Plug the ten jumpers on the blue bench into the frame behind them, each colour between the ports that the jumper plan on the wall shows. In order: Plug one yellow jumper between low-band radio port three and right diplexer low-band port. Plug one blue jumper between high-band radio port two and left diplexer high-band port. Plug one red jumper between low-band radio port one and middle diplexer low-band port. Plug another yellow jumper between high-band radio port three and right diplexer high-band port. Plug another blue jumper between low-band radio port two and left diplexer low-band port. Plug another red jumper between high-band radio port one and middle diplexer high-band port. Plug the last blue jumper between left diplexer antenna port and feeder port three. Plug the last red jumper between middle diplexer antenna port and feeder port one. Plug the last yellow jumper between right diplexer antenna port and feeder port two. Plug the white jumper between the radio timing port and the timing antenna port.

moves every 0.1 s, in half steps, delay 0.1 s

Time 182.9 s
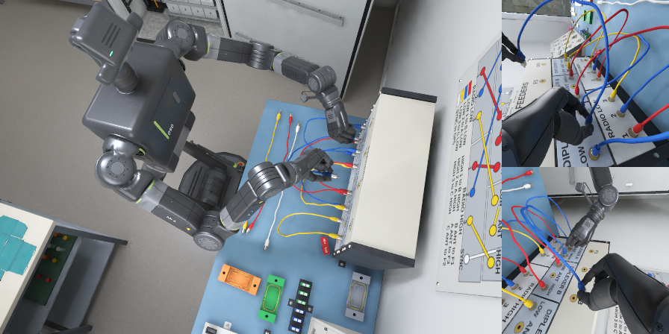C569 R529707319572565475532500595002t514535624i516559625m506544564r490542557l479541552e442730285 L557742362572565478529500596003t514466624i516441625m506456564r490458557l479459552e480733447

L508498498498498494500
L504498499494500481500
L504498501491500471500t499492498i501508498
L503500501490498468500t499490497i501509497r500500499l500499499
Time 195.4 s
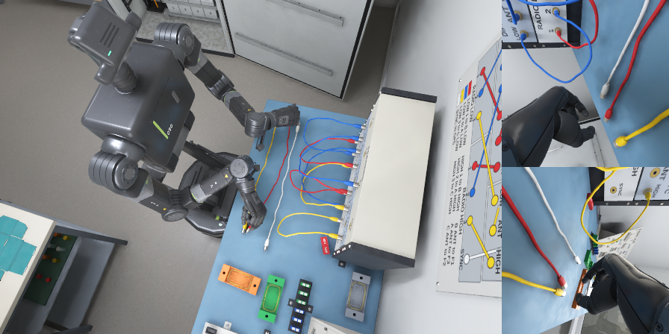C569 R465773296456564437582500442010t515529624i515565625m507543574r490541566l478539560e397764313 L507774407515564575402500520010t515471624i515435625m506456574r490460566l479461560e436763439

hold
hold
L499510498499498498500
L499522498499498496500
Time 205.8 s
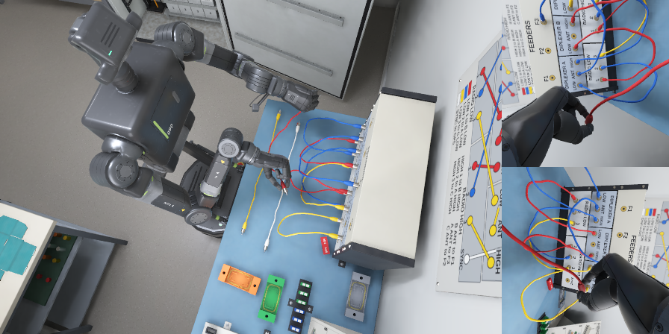C569 R499734322532563429592498539003t514534624i516558626m507545564r490543557l478541552e422755308 L528733394566563540446502584002t514465624i516441625m507455564r490457557l478458551e462748452

R525456532501462502500t502512497i502489496e542470472 L523458459500538500500t502486495i502513495r500500499
R525458532500462500500t502513496i502488496r499501499e546460452 L523458459501540502500t502484495i502515495
R527458531500462500500t502515495i502486495e546452439 L520456458501540502500
R526458530501462502500t502516494i502485494e545444437 L520456458500538500500
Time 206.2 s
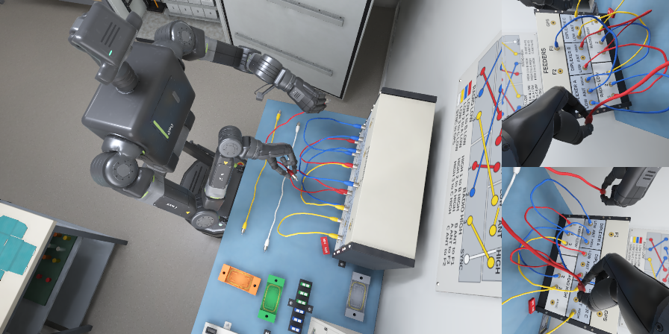C569 R504726329547563439580498560002t514534624i516558625m507545563r490543556l478542551e429750303 L533726386574564523468501595002t513465624i516441625m507455563r490457556l478458551e468743452

R526458530501462502500e542440441 L520456458500538500500i503515494
R529468524501462502500i503484494e531446446 L523456459500538500500
R535482518501466502500e517464461 L523456459500538500500
R549512501503470501500 L523456459500538500500
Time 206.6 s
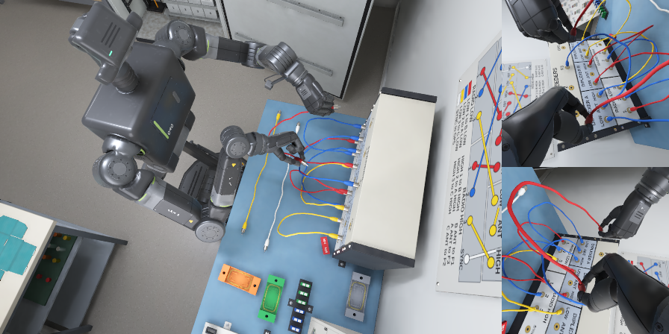C569 R511718336562563453561500580002t514534624i516558625m507545563r489543556l478542551e438738291 L538717377577564503495501600001t513465624i517442625m507455563r490457556l478458551e476736450

R562540485502474499500 L521456460500538500500
R571560471500478500500 L516464465501532502500
R574566468500480500500 L511472474500524500500
R573566471502482499500 L504484486500512500500
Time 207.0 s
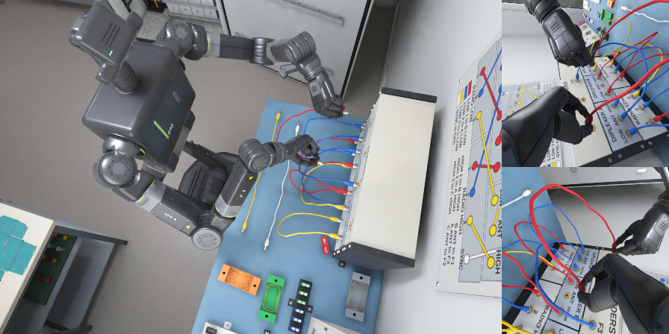C569 R526727334569564467543501590002t514535624i517558625m507545563r489543556l478542551e436736285 L543708368574565482523500597001t513465624i517442625m507455563r490457556l478458551e485727446

R569564472502484499500 L501492496t503489497i500509497m500500499
R555552476499488498500 L497496499500502500500t503493498i500505498
R543540482 Lm499500500
R528526489 Li501506498m500500501r500500501
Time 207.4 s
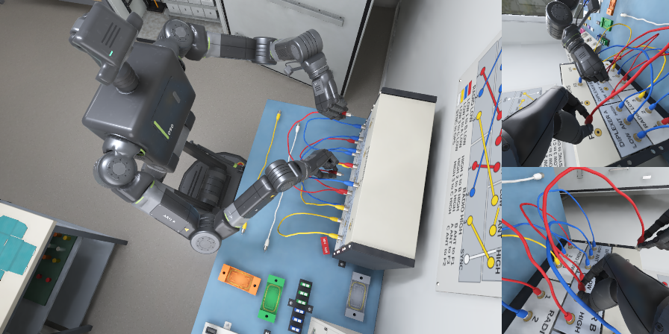C569 R540739329572564474533500594002t514535624i517558625m507545563r489543556l478542551e437735284 L544707366574564479528500596002t514465624i516441625m507455563r490457556l478458551e485726445

R517516493t503511497i501489496 Li501507498l501500501
Rt502507498i500493498
R499502498
Ri501493498m499500501r500499501l501499501
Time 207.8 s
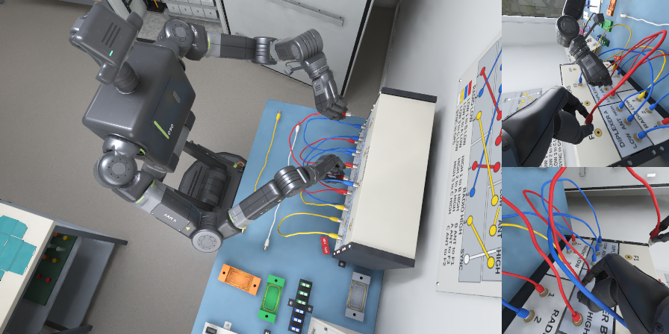C569 R543742328572564475533500594002t514534624i516558626m507545563r489543556l478542551e437735285 L544707366574564479527500596002t514465624i516440625m507455563r490457557l478458552e485726445

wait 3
L496498501
R496496499
Lt500493498m500500501
L496496499
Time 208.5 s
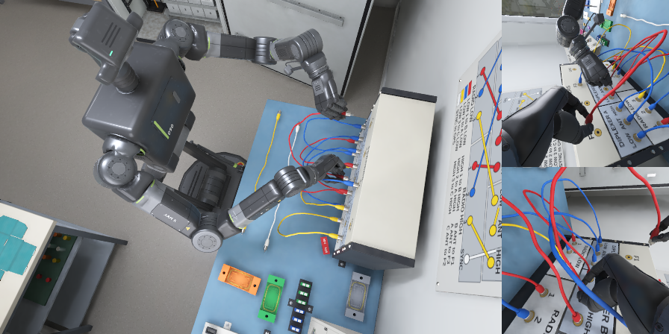C569 R543742328572564475533500594003t514534624i516558626m506545564r490542557l478541552e437735285 L544707367574564479527500596002t514465624i516440625m507455563r490457557l479458552e485726445

hold
hold
R503498497501500504500
R509498495502498506500
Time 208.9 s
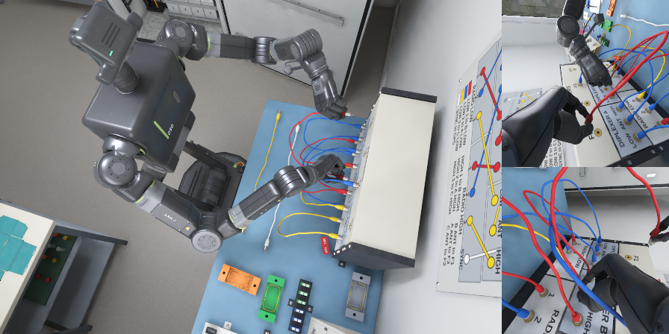C569 R543742328572564475533500594003t514534624i516558626m506545564r490542557l478541552e437735285 L543707367574564479527500596002t514465624i516440625m507455564r490457557l479458552e485726445

R513498496502498506500
R515498493501500504500
R511498494499502498500
R507498496497502490500
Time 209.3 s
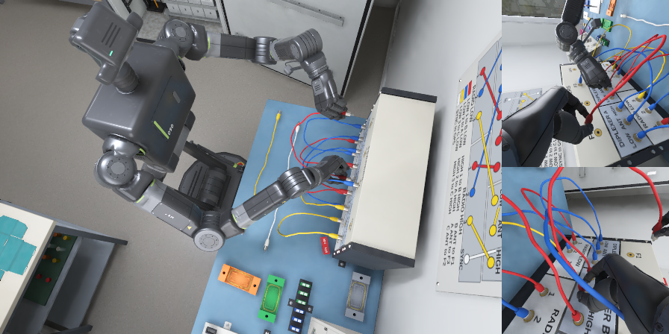C569 R546742327570567476533500595002t515534624i516558626m506545564r490542557l478541552e440732285 L543707367574564479527500596002t514465624i516440625m507455564r490457557l479458552e485726445

R505500494493502479500t499508498i502490497
R504500492490502469500t498510497i502489496m500500499r500501499
R502502493490502468500t497511497i502487496l500501499
R502500493490502469500t498513496i502486495
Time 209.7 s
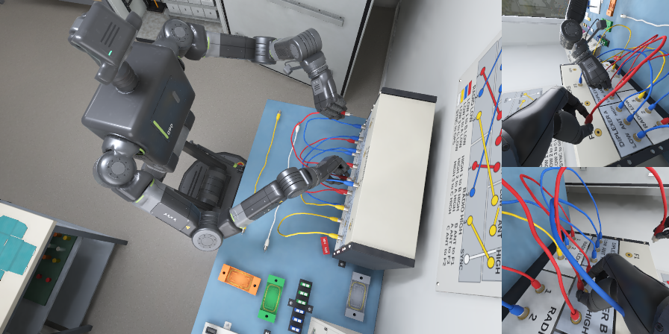C569 R547742327577557472534500594002t517535624i516558626m506545564r490543557l478541552e437735285 L543707367574564479527500596002t514465624i516440625m507455564r490457557l479458552e485726445

R502498493493502479500t498514495i502485494
Rt498515495i502484494
Ri502485494
Rt498515495
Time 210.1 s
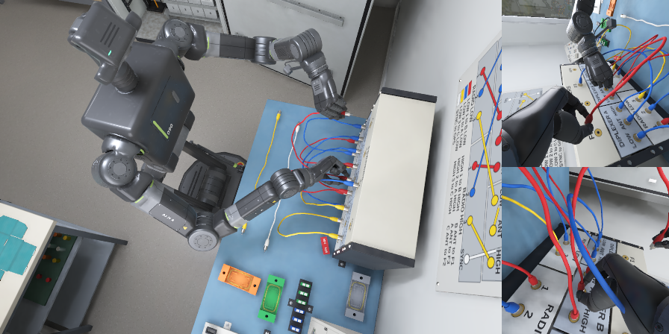C569 R547742327584545470534499594002t516534624i516557625m506545563r490543556l478542551e433740286 L543707367574564479527500596002t514465624i516440625m507455564r490457557l479458552e485726445

R506496492t498519493i503481492
R506494494499504498500t500530487i506471486
R508492493499506498500t501534483i507467482
R512492492499508498500
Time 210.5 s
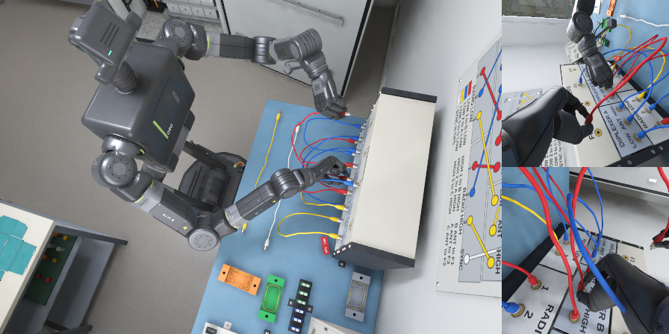C569 R547742327584545469535499594001t516535624i516557625m506545563r490543556l478542551e433740286 L543707367574564479527500596002t514465624i516440625m507455564r490457557l479458552e485726445

R513494489i507467481
R517494486499504498500
R522496483
R523496480t504533484
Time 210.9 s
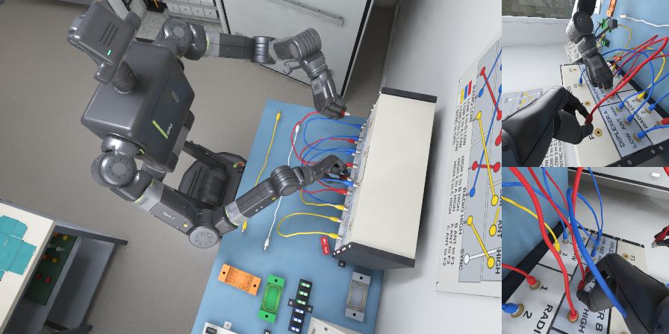C569 R547742327583545467538499592000t516536623i516557625m506545563r490543556l478542551e433740288 L543707367574564479527500596002t514465624i516440625m507455564r490457557l479458552e485726445

R527498479
hold
hold
Rt491528486i507466481
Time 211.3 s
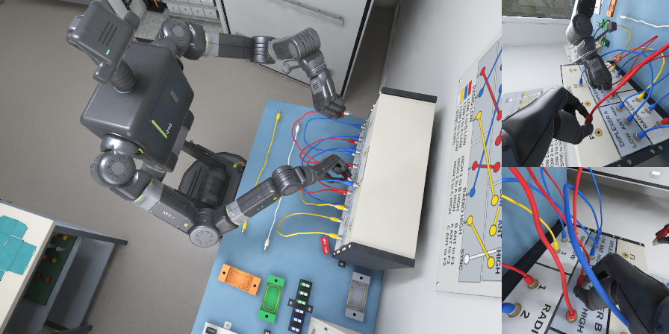C569 R549741326583545466538499592000t528540622i516557625m506545563r490543556l478542551e434739288 L542707367574564479527500596002t514465624i516440625m507455564r490457557l479458552e485726445

Rt490526486i506472483
hold
hold
hold
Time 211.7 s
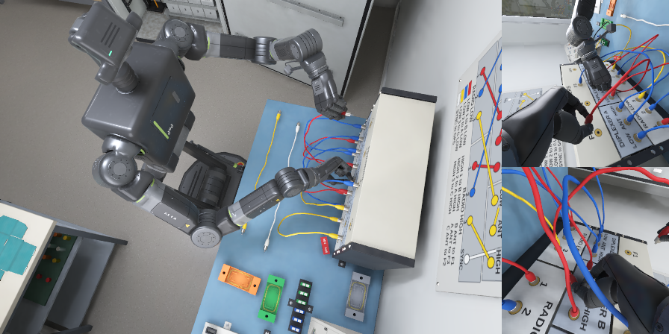C569 R550742325583545466539499592000t532542621i517551623m506545563r490543556l478542551e435739288 L543707367574564479527500596002t514465624i516440625m507455564r490457557l479458552e485726445

R504496492
R498492494t492524488i505475485
R484486501t490513495i502487493m500500502r500498502l501498502
R462476512t488496501i500505500m500499508r500496505l501497504e482520504
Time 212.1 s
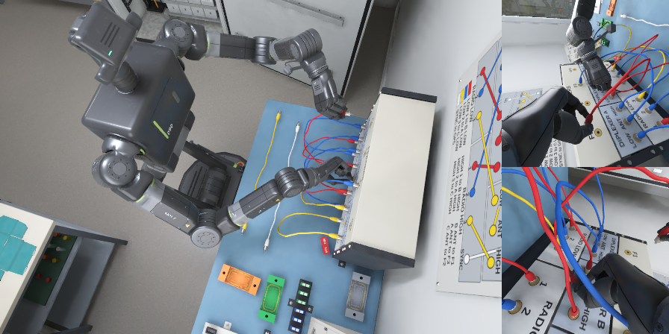C569 R550741325583545466539499592000t533542621i517551623m506545563r490543556l478542551e435739288 L543707367574564479527500596002t514465624i516440625m507455564r490457557l479458552e485726445

R436466522t490478507i496523506m500499510r500498508l501498507e472526505
R416454533t490478507e469526501
R408450535t490484504
R410452533t494495501m500500501r500500502l500500502
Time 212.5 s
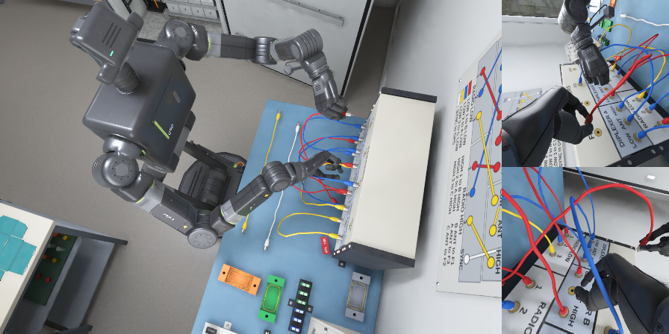C569 R537734330583544466539499592007t520531624i515562625m506544573r490540564l479539558e428745288 L543707367574564479527500596002t514465624i516440625m507455564r490457557l479458552e485726445

R415456523500502500500m500500501
R425466501501504502500
R439480465502506508500
R451490432505508509500
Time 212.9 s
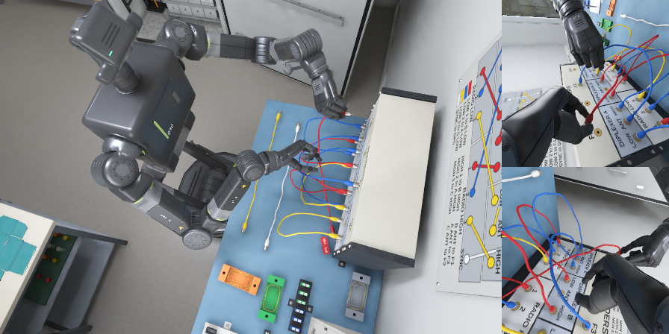C569 R522727334582544465540499592010t516529625i515564625m506544574r490540566l478539560e425747287 L543707367574564479527500596002t514465624i516440625m507455564r490457557l479458552e485726445

R459500410506510511500
R460504401506512511500e452490446
R462502401506512511500e450488449
R462502401506512511500e448484447
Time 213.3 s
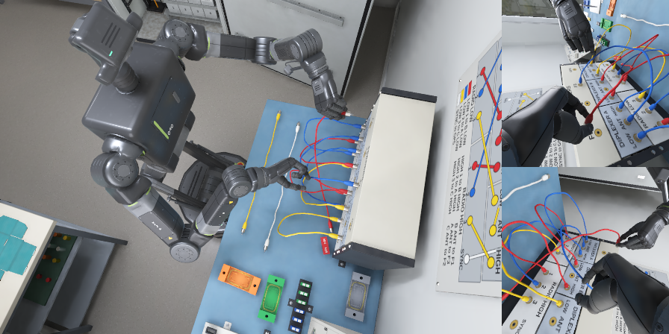C569 R511727314576552461547498588010t515529625i515564625m506544574r490540566l478539560e413744274 L543707366574564479527500596002t514465624i516440625m507455564r490457557l479458552e485726445

R464502400506512511500e447478445
R463504403506510513500e444474449
R464502405506510511500e445472452
R468502412503510510500e450474461
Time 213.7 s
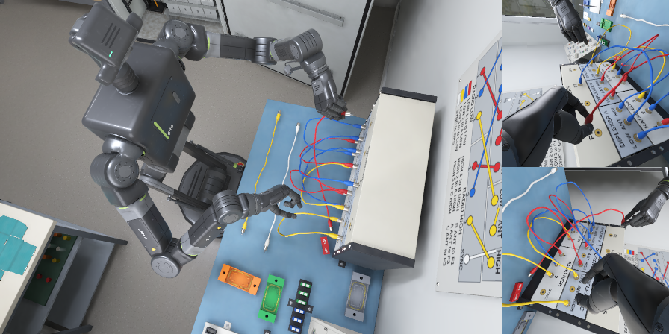C569 R504728294568560458553499585010t515529625i515564625m506544574r490540566l478539560e401739263 L543707366574564479527500596002t514465624i516440625m507455564r490457557l479458552e485726445

R474504433502508508500
R483500459502506506500
R492500482
R497498497
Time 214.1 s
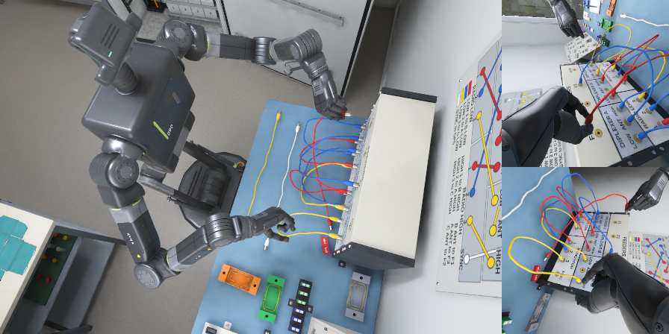C569 R499729281563564456558500582010t515529625i515564625m506544574r490540566l478539560e395736259 L543707366574564479527500596002t514465624i516440625m507455564r490457557l479458552e485726445

hold
hold
hold
hold
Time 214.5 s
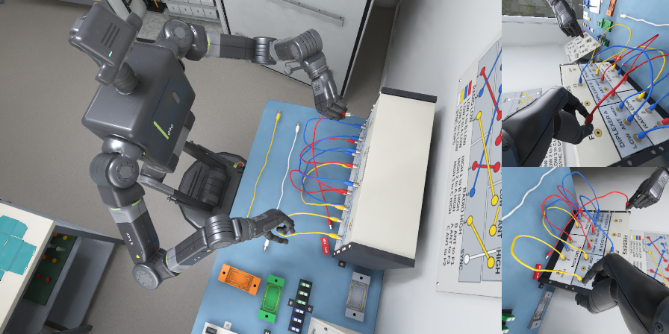C569 R499729280562564456558500582010t515529625i515564625m506544574r490540566l478539560e395736259 L543707366574564479527500596002t514465624i516440625m507455564r490457557l479458552e485726445

R499496503
hold
R499498503
hold
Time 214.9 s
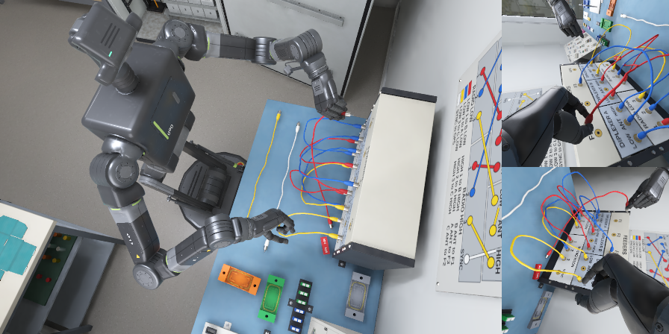C569 R499729280562564456558500582010t515529625i515564625m506544574r490540566l478539560e396736259 L543707366574564479527500596002t514465624i516440625m507455564r490457557l479458552e485726445

hold
hold
hold
hold
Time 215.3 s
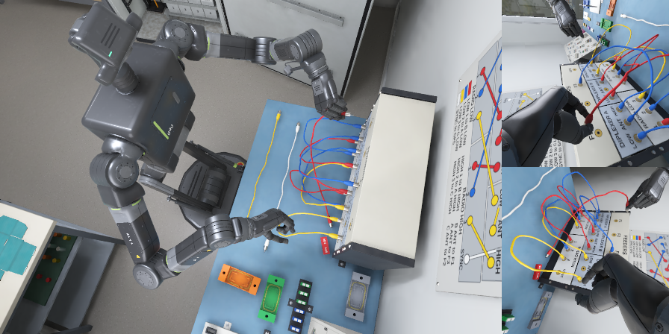C569 R499729281562564456558500582010t515529625i515564625m506544574r490540566l478539560e396736259 L543707366574564479527500596002t514465624i516440625m507455564r490457557l479458552e485726445

hold
hold
L489486504
L479472507
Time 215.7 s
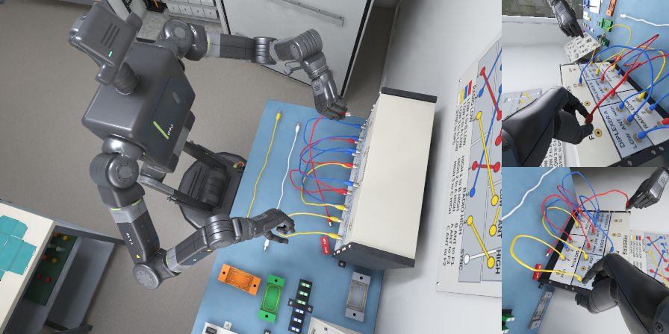C569 R499729281562564456558500582010t515529625i515564625m506544574r490540566l478539560e396736259 L543707366574564479527500596002t514465624i516440625m507455564r490457557l479458552e485726445

L468454512
L459442515
L452434515
L452432515
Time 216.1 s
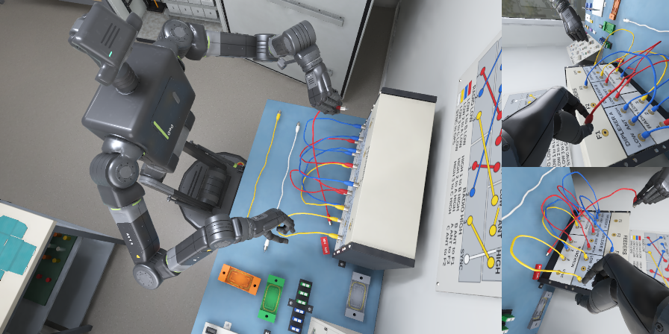C569 R499729281562564456558500582010t515529625i515564625m506544574r490540566l478539560e396736259 L538699368574564479527500596002t514465624i516440625m507455564r490457557l479458552e487722446

L453432517e520464490
L452434515e520464490
L454442506496502495500
L460452498494506487500
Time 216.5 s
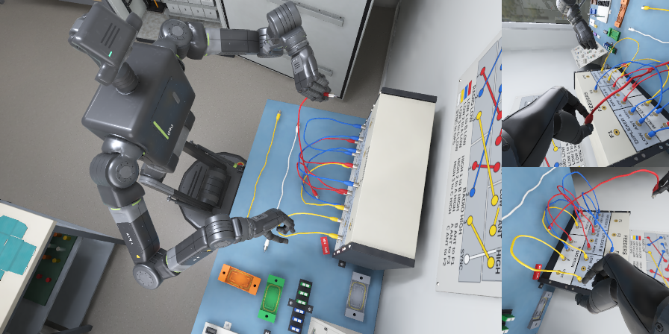C569 R499729281562564456558500582010t515529625i515564625m506544574r490540566l478539560e396736259 L527684371574564479528500596002t514465624i516440625m507455564r490457557l479458552e492714445

L465466488488510481500
L470478478483514474500
L470484472482516470500
L472484471482516468500
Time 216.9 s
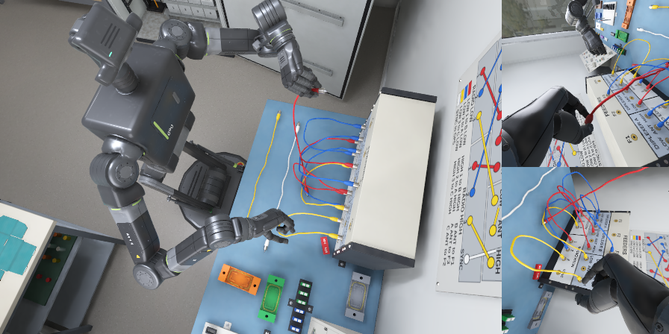C569 R499729281562564456558500582010t515529625i515564625m506544574r490540566l478539560e396736259 L521677368580552469534504594002t514465624i516440625m507455564r490457557l479458552e491716445

L471484469480516469500
L474486470480514471500
L471486469480516471500e476546484
L474486470482516468500
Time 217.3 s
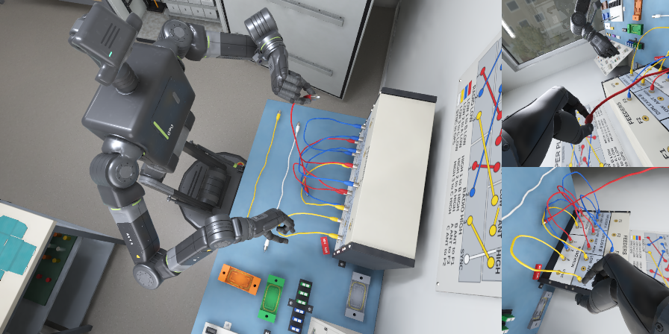C569 R499729281562564456558500582010t515529625i515564625m506544574r490540566l478539560e396736259 L515674361584528455545508589002t514465624i516440625m507455564r490457557l479458552e487724444

L473486469482516468500
L476486470482514470500
L477482474483514472500
L481480481484512476500
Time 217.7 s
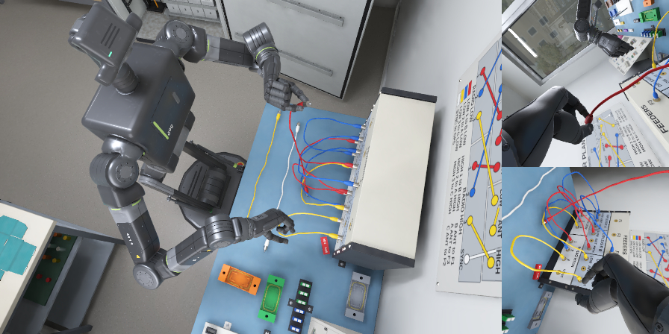C569 R499729281562564456558500582010t515529625i515564625m506544574r490540566l478539560e396736259 L510669353582500442558507581002t514465624i516440625m507455564r490457557l479458552e481734440

L488476489488510483500
L492470496493506490500
L496466499496504493500e511488488
L496466501496504493500e510488486
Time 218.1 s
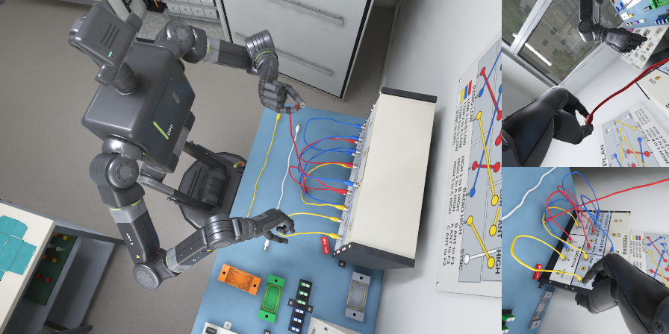C569 R499729281562564456558500582010t515529625i515564625m506544574r490540566l478539560e396736259 L507664350577486438563506577002t514465624i516440625m507455564r490457557l479458552e482733439

L498468501496504493500
R499498503 L496468501496504493500
L496466501496504493500
L496466501496504493500
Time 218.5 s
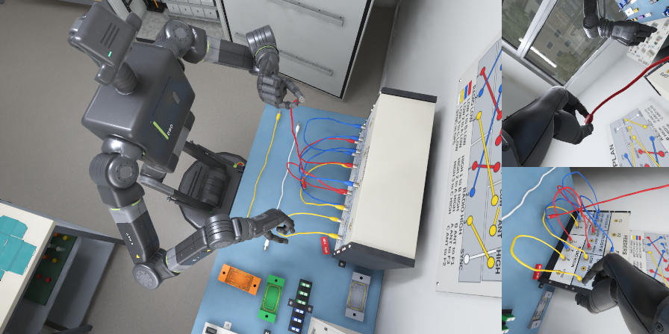C569 R499729280562564456558500582010t515529625i515564625m506544574r490540566l478539560e396736259 L507657350575481436566505575002t514465624i516440625m507455564r490457557l479458552e484730437

L496468501496502493500
L496468501496502493500
L494466502496504493500t500492497i501509497
L496466501496504493500t500490497i501511497m500500499
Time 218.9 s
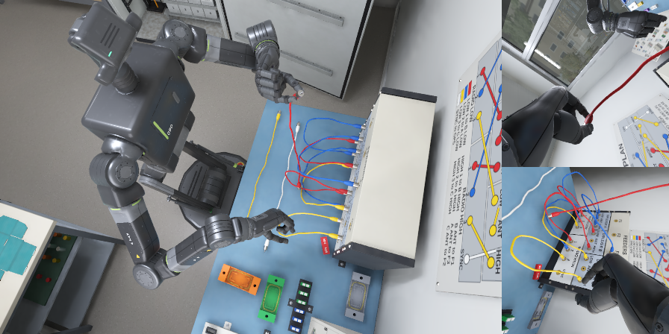C569 R499729281562564456558500582010t515529625i515564625m506544574r490540566l478539560e396736259 L507651350573476436567504574002t514465624i516440625m507455564r490457557l479458552e486727436

L496466501496504493500t501489496i502512496r500500499l500500499
L496468501496504493500t501487496i502513496
L496466501496504493500t501492498i501508498
L496466501494504494500t501494498i501507498e510488484
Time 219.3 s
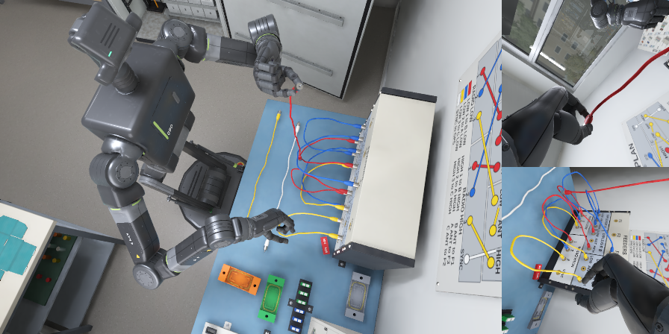C569 R499729281562564456558500582010t515529625i515564625m506544574r490540566l478539560e396736259 L506643349569470434570503572001t512464624i516441625m507455563r490457556l478458551e489723435

L496466501494502494500l500500501e509488482
L496468501496502493500t502493498m499500501r500500501e508486487
L496466501495504491500
L496468501496504493500
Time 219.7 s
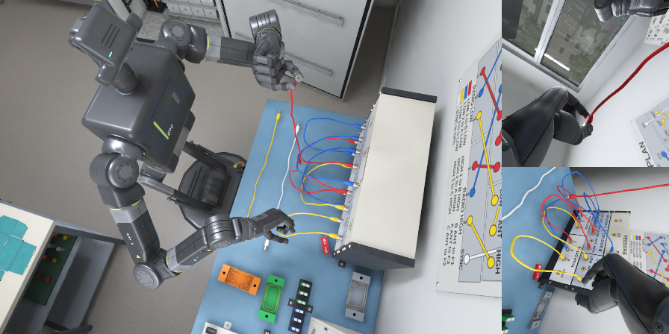C569 R499729281562564456558500582010t515529625i515564625m506544574r490540566l478539560e396736259 L506637349566465434571502570002t513465624i516441625m507455563r490457557l478458552e491720432

L495468504496504493500
L495468504496502493500
L496474501496502495500
L496480501497502497500
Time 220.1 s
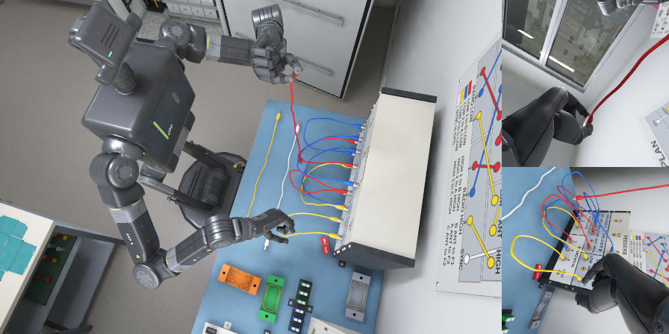C569 R499729281562564456558500582010t515529625i515564625m506544574r490540566l478539560e396736259 L505630349562459433573500568002t513465624i516441626m506455564r490457557l478458552e493716430

hold
hold
hold
hold
